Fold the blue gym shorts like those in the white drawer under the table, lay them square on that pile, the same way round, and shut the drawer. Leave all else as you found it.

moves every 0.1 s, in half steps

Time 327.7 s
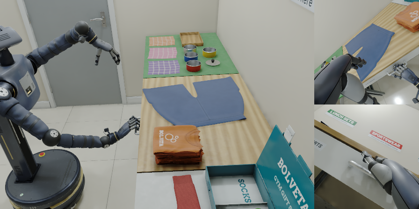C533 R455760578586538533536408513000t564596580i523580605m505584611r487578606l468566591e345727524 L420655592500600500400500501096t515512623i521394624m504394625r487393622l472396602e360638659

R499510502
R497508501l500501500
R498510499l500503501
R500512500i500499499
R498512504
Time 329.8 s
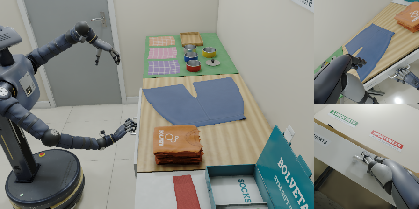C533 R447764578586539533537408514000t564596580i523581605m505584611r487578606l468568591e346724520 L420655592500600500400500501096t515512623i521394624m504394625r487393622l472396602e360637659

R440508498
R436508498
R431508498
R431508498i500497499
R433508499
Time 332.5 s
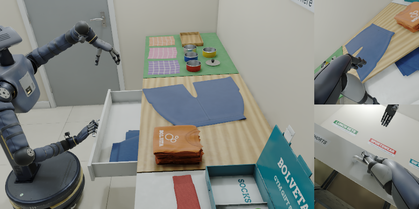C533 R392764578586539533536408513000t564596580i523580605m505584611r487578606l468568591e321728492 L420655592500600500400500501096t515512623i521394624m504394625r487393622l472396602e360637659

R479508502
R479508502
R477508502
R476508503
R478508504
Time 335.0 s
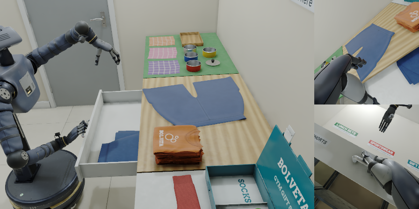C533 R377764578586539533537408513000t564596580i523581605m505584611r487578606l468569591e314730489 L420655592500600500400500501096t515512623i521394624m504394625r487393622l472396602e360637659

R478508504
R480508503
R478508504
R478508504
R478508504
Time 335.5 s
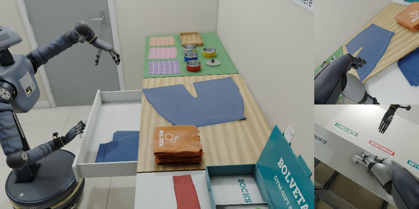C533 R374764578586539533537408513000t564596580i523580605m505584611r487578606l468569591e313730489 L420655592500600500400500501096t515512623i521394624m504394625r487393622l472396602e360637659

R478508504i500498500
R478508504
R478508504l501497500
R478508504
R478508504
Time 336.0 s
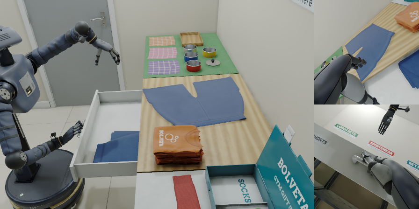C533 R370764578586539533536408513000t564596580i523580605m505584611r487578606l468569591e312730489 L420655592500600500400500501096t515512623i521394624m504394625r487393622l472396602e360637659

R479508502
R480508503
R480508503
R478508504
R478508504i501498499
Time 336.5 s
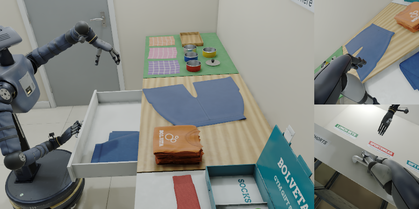C533 R367764578586539533537408513000t564596580i523581605m505584611r487578606l468569591e310730488 L420655592500600500400500501096t515512623i521394624m504394625r487393622l472396602e360637659

R478508504l501496500
R479508502
R479508502
R478508504
R478508504
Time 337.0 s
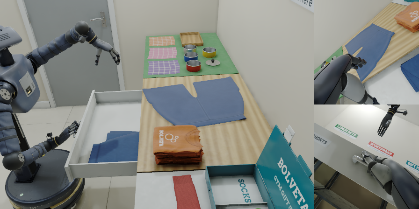C533 R364764578586539533537408513000t564596580i523580605m505584611r487578606l468569591e309731488 L420655592500600500400500501096t515512623i521394624m504394625r487393622l472396602e360637659

R480508503
R480508503
R478508504l501496499
R476508503
R471508503
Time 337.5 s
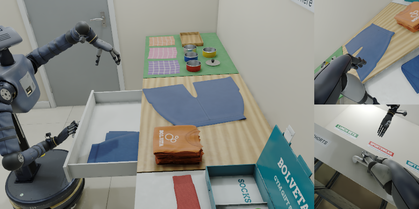C533 R363764578586539533537408513000t564596580i523581605m505584611r487578606l468569591e308731488 L421655592500600500400500501096t515512623i521394624m504394625r487393622l472396602e360637659

R467508503
R497498501500500500500
hold
hold
Ri500499499l500499500
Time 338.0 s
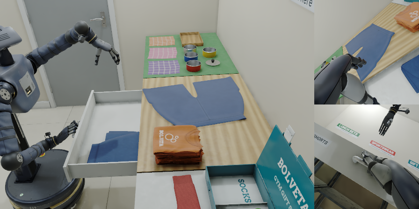C533 R363764578584541534539409514000t564596580i523580605m505584611r487578606l469566591e308730487 L420655592500600500400500501096t515512623i521394624m504394625r487393622l472396602e359637659

Rl501500500
Rl500501500
hold
L487500491496502503500
L472500479493504505500
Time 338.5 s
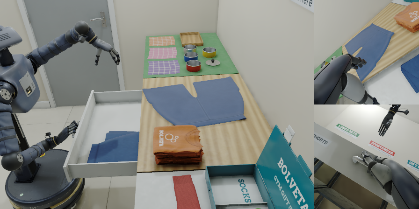C533 R363764578585541534538409514000t564596580i523580605m505584611r487578606l469568591e308730487 L419655592499600499400499501096t515512623i521394624m504394625r487393622l472396602e360638659

Ri500500499l500501500 L455500466487506507500
L441500456485508508500
L437500452484508510500
Ri500499500 L437502452483508511500
Rl500499500 L436502449481508511500
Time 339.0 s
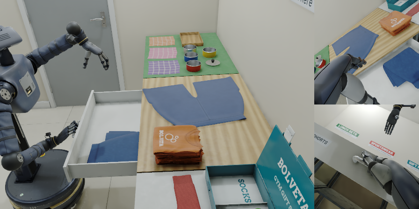C533 R363764578585541533538409514000t564596580i523581604m505584611r487578606l469569591e308730487 L404655580490598486401492509096t515512623i521394624m504394625r487393622l472396602e360639659

L438502450481508511500
Rl499499500 L449502460486508509500
L463500472490506506500
L480500485
hold
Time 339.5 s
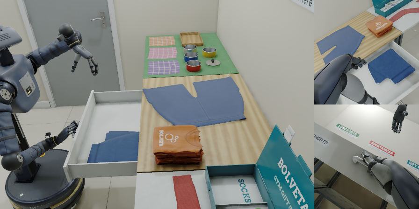C533 R363764578585541533538409514000t564596580i523581605m505584611r487578606l468569591e308730487 L392656570483595475402487515096t515512623i521394624m504394625r487393622l472396602e361641658

L498500499499500502500
hold
Rl501499500
R501500498503500495500 L505504507501500498500
R509500500502502492500 L513512518
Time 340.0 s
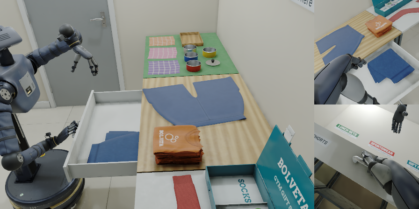C533 R363764578585540534537408513000t564596580i523580605m505584611r487578606l469569591e308731487 L392656570483595475402486515096t515512623i521394624m504394625r487393622l472396602e361641658

R522500500501502494500 L526518529504498497500
R536500500l500500501 L534524538505498498500
R555502499 L538528540505498498500
R574502500i500501500 L542530542505498498500
R586500499l499499500 L542530542506498496500
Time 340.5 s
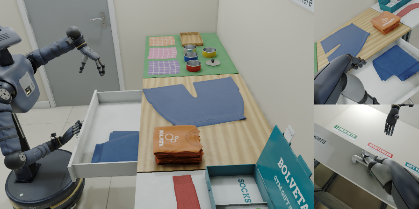C533 R372764578587536533533407513000t564596580i523580604m505583611r487578605l469569592e312731490 L401662580485597479402488513096t515512623i521394624m504394625r487393622l472396602e362645665

R590500499e541488512 L540530541505496496500
R590500499e545488514 L538530540504496497500
R593500498m500502501r499501501l500499499 L538528540505498498500
R593500498 L541528539506498496500
R593498498 L541530539506498496500
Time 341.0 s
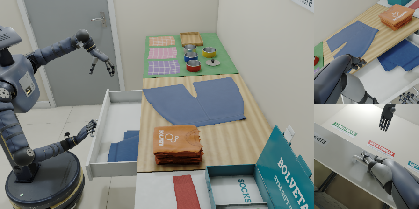C533 R394764578587536533533407513000t564596580i523581604m505583611r487578606l468568591e321729494 L411670591489598483401490510096t515512623i521394624m504394625r487393622l472396602e363650672

R591498497m500503501 L540530541505498498500
R591498497 L540528541504498497500
R591498497e543488526 L538528540504496497500
R593496498m499503501e545486530 L538528540506496496500
R593496498 L538528540506498496500
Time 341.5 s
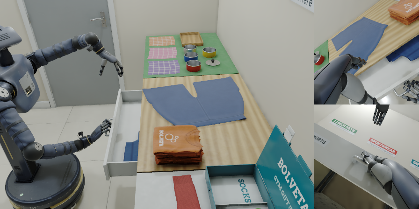C533 R416764578587536533533407513000t564596580i523581604m505583611r487578606l468568591e331728501 L421678602492599488401493507096t515512623i521394624m504394625r487393622l472396602e362654677

R591496497m499504501r499502501 L538530540504498497500
R591496497 L538530540504498497500
R592496496 L538528540506498496500
R588494496 L540528541506498496500
R579494495 L538530540505496498500
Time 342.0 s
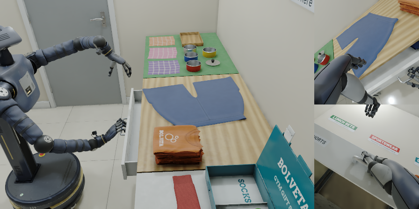C533 R437763579587536533534407513000t564596580i523581604m505583611r487578606l468568591e341726512 L432685614495600492400495505096t515512623i521394624m504394625r487393622l472396602e362658681

R569494497m499504501l500500501 L538530540504496497500
R560496497r500502500 L538528540505498496500
R549496496 L538528540506498496500
R543496495 L536528539506498496500
R534494495 L537528537505498496500
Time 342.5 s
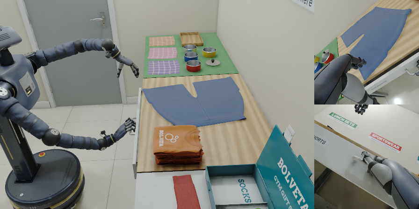C533 R450763579587536533534407513000t564596580i523581604m505584611r487578606l468569592e347724523 L442693625498600497400498503096t515512623i521394624m504394625r487393622l472396602e362662682

R527494496r499502500l500500499 L539528538504498497500
R522496496 L531524532504498497500
R522496496 L520516522504498497500
L511508513
Rm499504502
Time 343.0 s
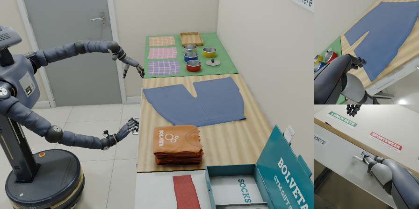C533 R454763579587536533534407513000t564596580i523581604m505584611r487579606l468569591e348724527 L449698633500600500400500501096t515512623i521394624m504394625r487393622l472396602e362664682

hold
Rr500501501
R509494496
R505480496
R500462496
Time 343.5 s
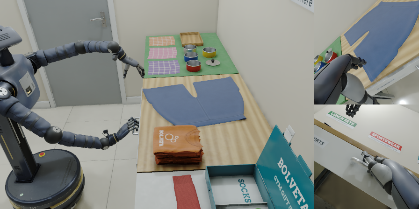C533 R453761578587536533534407513000t564596580i523581604m504584612r487579606l468569591e348723525 L449698632500600500400500501096t515512623i521394624m504394625r487393622l472396602e363664682

R495438497500502504500 L500500500
R489422499499504506500r500499499e496470428
R473416500497508510500m500501500e485474425
R452420502496514516500m501498499e475484426
R443426502495516518500m501497498e476484438
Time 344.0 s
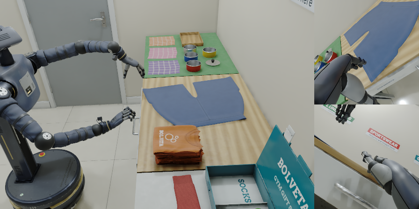C533 R446741578586546524544411511000t564596580i523581604m505586612r487579606l468569591e345718507 L450698632500600500400500501096t515512623i521394624m504394625r487393622l472396602e363664682

R447432502494514520500e488476453
R458438499494510524500e500464462
R468444493494508529500m500499500e507452465
R474446485495506531500e510442467
R475448478497506532500e510436467
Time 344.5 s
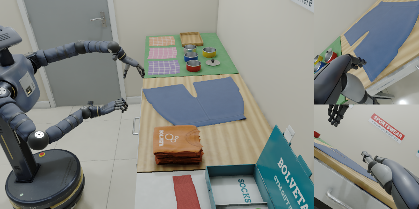C533 R435725575573566515566425510000t564596580i523581604m505584611r487579606l468569591e344707496 L450698632500600500400500501096t515512623i521394624m504394625r487393622l472396602e362664682

R477450470497506532500e507432468
R480450465496506534500
R482450457496506534500
R483452451497506532500
R485456443497506532500
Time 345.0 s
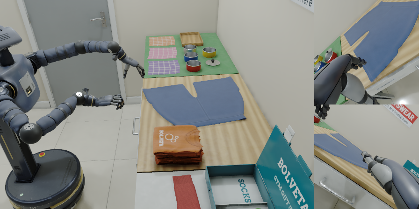C533 R429713563551586509585449508000t564596580i523581604m505584611r487579606l468568591e344689487 L449698632500600500400500501096t515512623i521394624m504394625r487393622l472396602e362664682

R487458437497506532500
R490458432497506532500
R493460427496506534500e482444477
R495464421496506534500
R496468415497506532500
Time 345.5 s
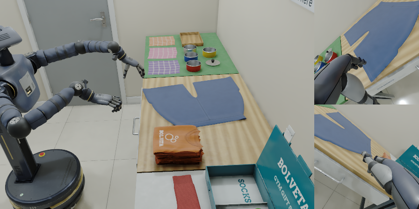C533 R426702543523597504597477504000t564596580i523581604m505584611r487579606l468569591e339675480 L449698632500600500400500501096t515512623i521394624m504394625r487393622l472396602e362664682

R500474408495506531500
R504476405495506531500
R504480421498506526500
R504488444497504519500
R502494470497502510500
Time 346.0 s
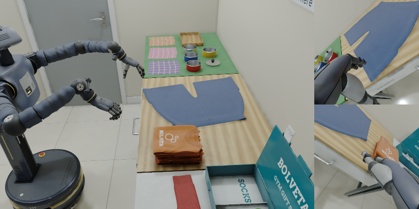C533 R426698522499600501600501499000t564596580i523581604m505584611r487579606l468569591e336670478 L449698632500600500400500501096t515512623i521394624m504394625r487393622l472396602e362664682

hold
R500500500
R500500500500500500500
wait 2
Rt505494504i500502505m500501501
Rt513469520i499508515m500504504r500502504l500501502
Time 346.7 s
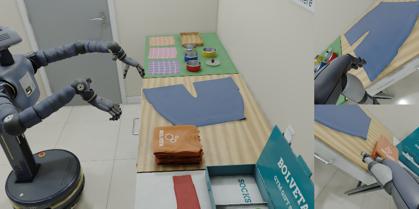C533 R426698522499600501600501499000t567592583i523582608m505585612r487579606l468569591e337670478 L449698632500600500400500501096t515512623i521394624m504394625r487393622l472396602e362664682

Rt500438537i499522517m500510509r501510511l501508509
Rt465415539i498521512m499517511r501517513l502523514
Rt446424523m499516509r501520510l503530509
Rt456454506r500517505l502527499
Rt479477497m500504501l502511497
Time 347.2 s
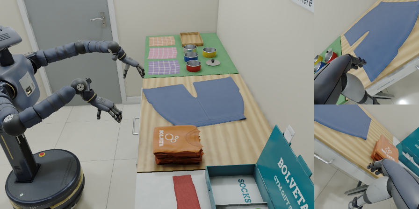C533 R426698522499600501600501499096t524494625i521606624m504605625r487605621l471604602e337670478 L449698632500600500400500501096t515512623i521394624m504394625r487393622l472396602e362664682

Rt490491497m500501500
Rt493496499m500501500
hold
hold
hold
hold
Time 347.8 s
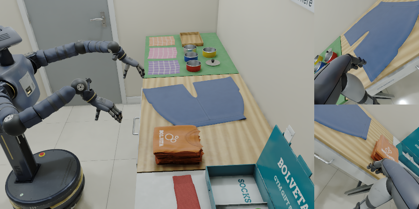C533 R426698522499600501600501499096t515488623i521606624m504606625r487607622l472604602e337670478 L449698632500600500400500501096t515512623i521394624m504394625r487393622l472396602e362664682

R500492500e500486500 L500492500e501496498
R500476500e500472500 L500478500e501480498
R500460500e500464500 L500462500e501466498
R497452501e502458501 L499450502e501456498
R498454499e502458501 L497454501e500458500
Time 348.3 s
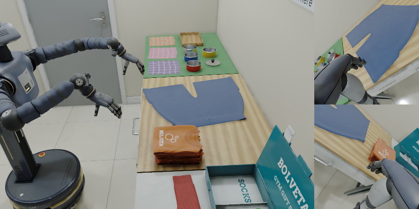C533 R426690522499600501600501499096t515488623i521606624m504606625r487607622l472604602e337662478 L450691632500600500400500501096t515512623i521394624m504394625r487393622l472396602e363658682

R500460500e500460500 L500460500e500460500
R502466501e500462500 L500466500e502462501
R500480500e498470499 L500478500e502474501
Le503490499
hold
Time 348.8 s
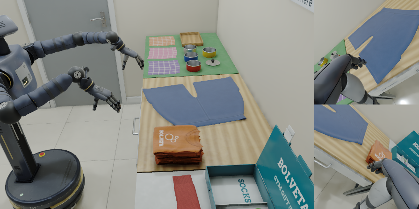C533 R425682522499600501600501499096t515488623i521606624m504606625r487607622l472604602e336654478 L449683632500600500400500501096t515512623i521394624m504394625r487393622l472396602e363650682

hold
hold
hold
B503500500
B510500498
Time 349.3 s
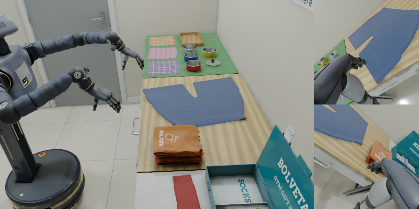C533 R426682522499600501600501499096t515488623i521606624m504606625r487607622l472604602e337654478 L450683632500600500400500501096t515512623i521394624m504394625r487393622l472396602e363650682

B521500496
B532500493
B542500491
B549499489
B556499488
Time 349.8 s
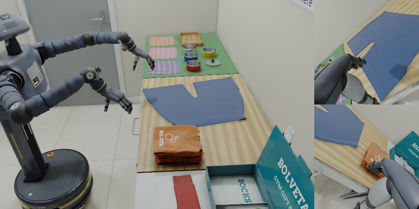C533 R442682517499600500600501496096t515488623i521606624m504606625r487607622l472604602e352654476 L469683627500600500400500504096t515512623i521394624m504394625r487393622l472396602e384650679

B561499489
B563499489
B564499488
B563499488
B559499489
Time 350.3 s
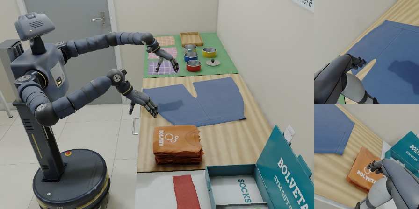C533 R473683508499600501600501492096t515488623i521606624m504606625r487607622l472604602e381654471 L505684616500600500400500508096t515512623i521394624m504394625r487393622l472396602e422650673

B554500489
B547500491
B539500491
B530500493
B519500496
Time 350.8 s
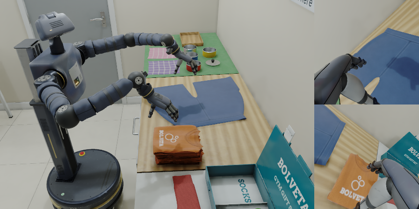C533 R494683500499600501599501488096t515488623i521606624m504606625r487607622l472604602e401654467 L530684608499600500401499512096t515512623i521394624m504394625r487393622l472396602e449650667

B508500498
B506500502
B513500508
B525500514
B536501519
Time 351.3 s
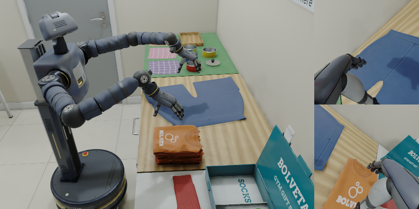C533 R502682502500600501599500490096t515488623i521606624m504606625r487607622l472604602e410654467 L536682610500600500401500510096t515512623i521394624m504394625r487393622l472396602e455650668

B545501525
R504502505 L504504505 B552501528
R500498504 B557501530
B561502533
B564502534
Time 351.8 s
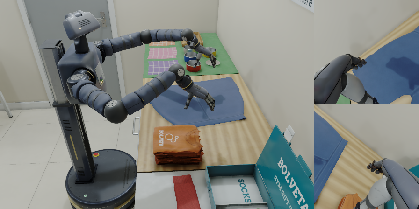C533 R541682518499600501600501501096t515488623i521606624m504606625r487607622l472604602e453654472 L563683629500600500400500499096t515512623i521394624m504394625r487393622l472396602e475650678

B564502533
B562502532
B558502531
B553501527
B546501523
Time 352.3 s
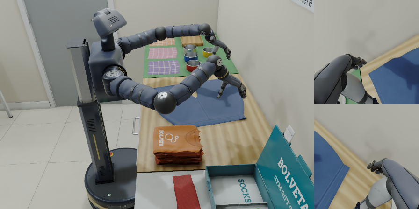C533 R582683540499600500599501513096t515488623i521606624m504606625r487607622l472604602e500654484 L591684653500600500401500487096t515512623i521394624m504394625r487393622l472396602e497650690

B537501520
B527501515
R495496497 L495496497 B516500508
hold
hold
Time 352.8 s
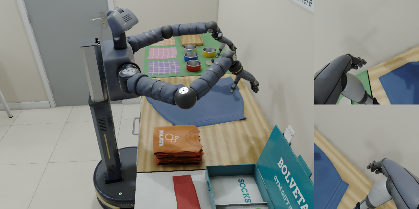C533 R598683550499600500598501518096t515488623i521606624m504606625r487607622l472604602e518654490 L601684663500600500402499482096t515512623i521394624m504394625r487393622l472396602e505650696

hold
hold
hold
hold
hold
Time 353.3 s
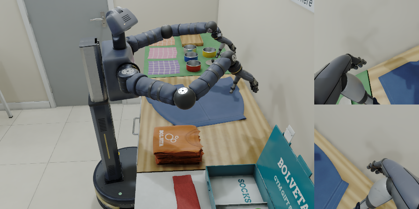C533 R597683550499600500598501518096t515488623i521606624m504606625r487607622l472604602e517654490 L600684663500600500402500482096t515512623i521394624m504394625r487393622l472396602e505650696

R498500499t500502500i500499500m500498500r500498500l500499501 L498500499t500499500i500501500m500501500r500501500l500501500
R499510502 L500510500t500497501i500502501r500502500l500501501
R501522503t500503501i500496501m500496500r500496500l500498501 L504522502t500488503i500507502m500506500r500505500l500503502
R500534504t499502501i500497501l500498501 L505534503t500495501i500504501m500501500
R500540504t499505501i500495501m500495500r500497500 L506540501t500497500i500504500m500503500r500503500l500501501
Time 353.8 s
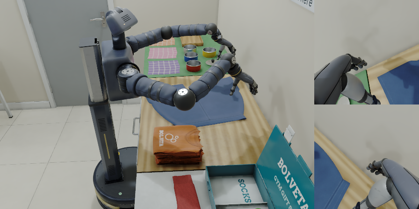C533 R597687550499600500598501518096t515490624i521602625m504603625r487603622l472602604e517655490 L600688663500600500402500482090t515504625i521400626m504398625r488398622l472398604e505652696

R500544504t500507501i500496501m500499500r500496500l500497502 L506544501t499500500i500501500r500503500l500503501
R502544505t500513502i500493501m500498500r500494500l500495503 L508544502t500491501i500505501m500505500r500506500l500505502
R502546505t500502500i500498500l500499501 L507544504t500497500i500503500m500505500
R502546505t500508501i500496501m500495501r500495500l500496502 L505544503i500503499m500505500r500505500l500502501
R499546506t500497499i500499500r500497500 L505542503499498502500t500501499i500501499m500505500r500504500
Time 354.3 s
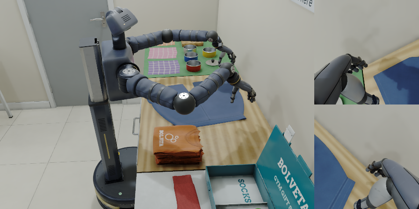C533 R597700552499600500598501518082t515501625i521596626m504599625r487596622l472598606e517660490 L602700664500600500402500483081t515500625i521405626m504403625r488405622l473407608e506658696

R499544506t500500499i500497499m500495500r500495500 L506544501t500498499i500503500m500505500r500505500l500501501
R500544504t500499499i500499499m500496500r500496500l501496502 L506544501i500505500m500505500r500504500
R502546505500498500500t500502500i500497500m500496500r500495500l501496502e503508504 L507544504t500496500i500505500m500505500r500505500l500503501
R502544505t500504500i500495500m500495500r500495500l500496501 L508542502t500495500i500504500m500505500r500504500l500503501
R500544504t500508500m500495500r500495500l500496501 L506544501t500495500m500501500r500505500l500504501
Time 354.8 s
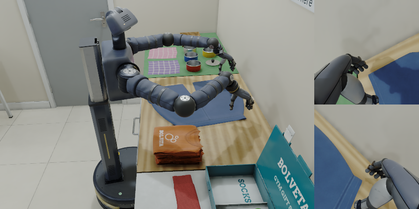C533 R597712553499600500598501519074t515502625i521590626m504591626r487588622l473590609e517664490 L604712664499600499402499482070t515496624i521411625m504411625r488412621l473410609e507663693

R500546504t500508500i500496500m500495500r500495500l500496500 L506544501t500485500i500508500m500503500r500504500l500504501
R500542504t500503500i500495500m500495500r500496500 L505542503t500495500i500505500m500505500r500504500l500504500
R500534504t500503500i500495500m500495500r500497500l499501499 L505532503t500498500i500504500r500503500l500503500
R501522503499500502500i500496500m500495500l499503498 L504522502t500498500i500502500m500501500
R499510502t500499500i500499500m500499500l499502498 Lt500491499i500505500m500501500
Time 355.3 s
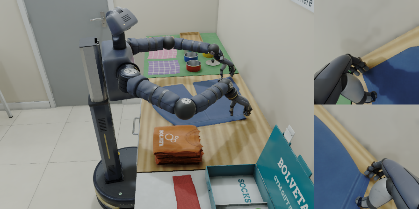C533 R598722554498600500598502519058t515510625i521583625m504583626r488583622l474583611e518668492 L606722665499600499402499482056t515488624i521418625m504416625r488417621l473415609e507668691

Rt500508499i500495499m500497499 Lt500501500i500501500m500502500
Rt500502500i500499500m500499500l499504499 Li500499500
R500500500t500506500i500496500m500498500l499501499 L500500500
R500502500499500497500t500498500i500502500m500501500
R500508500501500494500 L498508499502500496500
